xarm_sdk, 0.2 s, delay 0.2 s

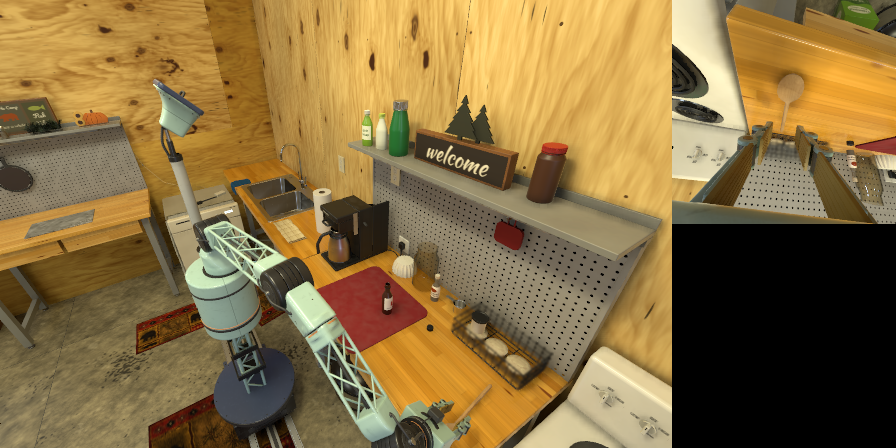R 479 -1002 1029, 81 10 -58, -12 99 0, 46. Base. Camera -47 -1288 2033, 41 76 -51, 86 -50 -6
arm.set_servo_cartesian([479.1, -1002.4, 1029.4, 179.7, 54.8, -173.2])
arm.set_gripper_position(220)
base.move(0.0, 0.0, 0.0)

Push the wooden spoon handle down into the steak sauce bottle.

arm.set_servo_cartesian([504.8, -999.5, 983.6, 180.0, 54.9, -173.4])
base.move(0.0, -0.2, 0.0)
